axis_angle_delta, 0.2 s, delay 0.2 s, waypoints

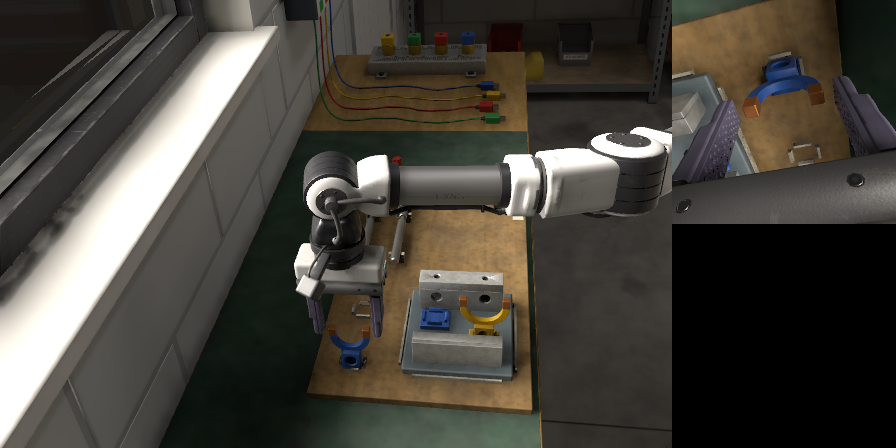R 769 419 87, 0 0 -100, 100 4 0, 69. Camera 548 1147 782, 24 -79 -57, -97 -23 -9

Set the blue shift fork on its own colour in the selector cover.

position: 0.0 0.0 -1.6; rotation: 0.66 -0.39 0.64 0.8
